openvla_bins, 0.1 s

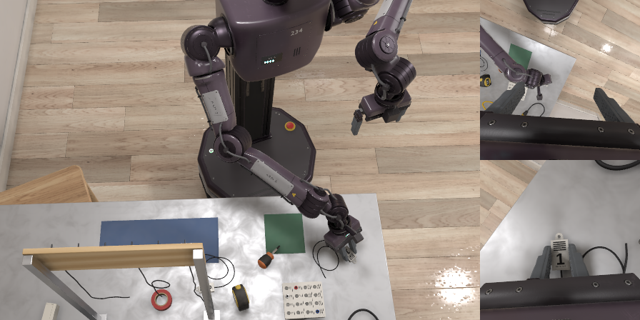R 343 294 1754, 32 73 60, -77 57 -29, 26. L 351 -95 1436, 0 45 89, 94 -30 15, 110. Base. Camera 1713, 0 -45 -89

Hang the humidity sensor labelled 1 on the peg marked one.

128 125 122 128 128 128 0 128 128 128 128 128 128 255 128 128 128
